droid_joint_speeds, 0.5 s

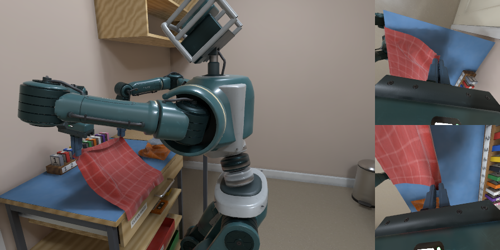R joints 99 37 -96 102 -92 84 -25, 490 -139 978, 16 0 -99, 99 0 16, 8. L joints 106 36 -103 100 95 -80 -26, 494 138 996, 16 -1 -99, 99 1 16, 2. Torso joints 380. Base. Camera -110 754 1303, 28 -92 -27, -96 -29 -2

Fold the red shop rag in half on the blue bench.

[-0.16, -0.13, -0.08, -0.33, -0.22, -0.23, -0.15, 0.96, -0.20, -0.14, -0.07, -0.35, -0.22, 0.23, -0.16, 1.00, -0.001, 0.000, 0.000, 0.000]
